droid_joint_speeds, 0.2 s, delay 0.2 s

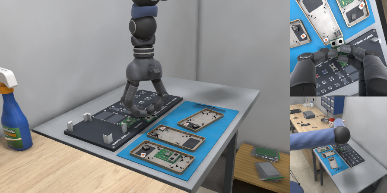R joints 104 22 -112 100 -69 12 102, 751 -23 61, -3 5 -100, 42 91 3, 1, tips 0 -13 159, 15 12 161, -15 9 159. Torso joints 690. Base. Camera 231 508 407, 65 -67 -36, -73 -69 -4

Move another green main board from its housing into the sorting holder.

[-0.01, -0.09, -0.03, -0.30, 0.02, 0.06, 1.18, 1.00, 0.000, 0.000, 0.000, 0.000, 0.000, 0.000, 0.000, 0.000, 0.000, 0.000, 0.000, 0.000, 0.00]
